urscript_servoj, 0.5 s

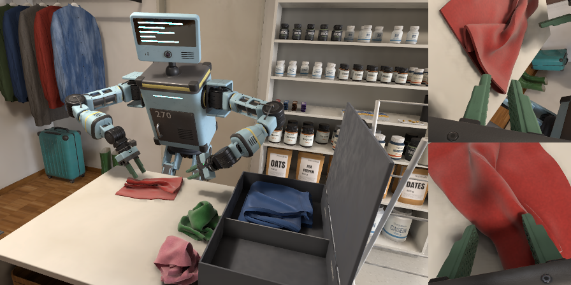R joints 104 35 -105 111 -96 40 -14, 430 -16 864, 2 57 -82, 100 -3 1, 53. L joints 110 69 -116 106 146 -49 146, 404 231 891, -10 -81 -58, -52 -45 73, 22. Torso joints 440. Base. Camera 1453 667 1467, -90 -28 -35, -31 95 4
servoj([1.8208, 0.6046, -1.8325, 1.9300, -1.6772, 0.6938, -0.2469]) # right
rq_move(133) # right
servoj([1.9263, 1.1975, -2.0300, 1.8567, 2.5435, -0.8508, 2.5499]) # left
rq_move(204) # left
set_torso([0.440])
set_base([0.000, 0.000, 0.0000])

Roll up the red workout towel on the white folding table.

servoj([1.9460, 0.6048, -1.8134, 1.9333, -1.6600, 0.7925, -0.0470]) # right
rq_move(91) # right
servoj([1.9328, 1.2006, -2.0290, 1.8614, 2.5402, -0.8517, 2.5558]) # left
set_torso([0.438])
